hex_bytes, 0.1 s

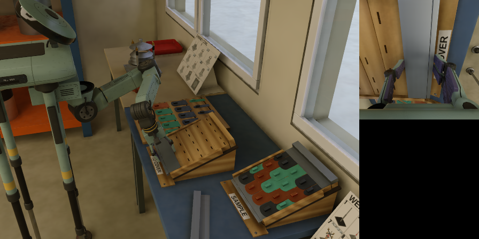R -67 895 1246, 37 92 11, -89 38 -26, 67. Base. Camera 942, 0 50 86, 100 0 0

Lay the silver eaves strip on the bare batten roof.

8007FB814800800800863800800800
